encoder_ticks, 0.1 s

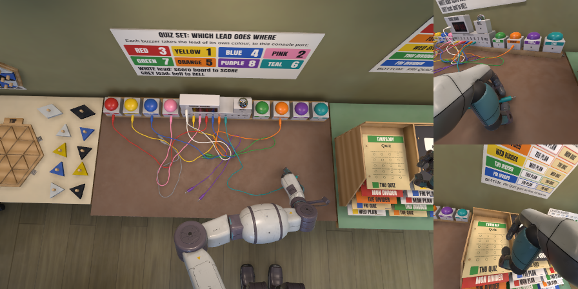R joints 119 74 -90 120 68 -76 77, 659 -353 341, 0 20 -98, 91 -41 -9, 10, tips 24 37 133, 26 80 135, 9 54 92. L joints 75 30 -89 111 10 -87 132, 657 -28 2, 28 -34 -90, -79 -62 -1, 10, tips 24 -37 133, 26 -80 135, 9 -54 93. Torso joints 492. Base. Camera 544 339 1236, 22 0 -98, 2 -100 1
3401,2893,1024,3419,2819,1178,2920,10,24,37,133,26,80,135,9,54,92,2903,2392,1039,3314,2162,1057,3550,10,24,-37,133,26,-80,135,9,-54,93,492,0,0,2048

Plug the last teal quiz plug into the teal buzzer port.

3401,2893,1024,3417,2819,1179,2919,10,24,37,133,26,80,135,9,55,92,2897,2390,1037,3307,2156,1063,3550,10,24,-37,133,26,-80,135,8,-55,93,492,0,0,2048
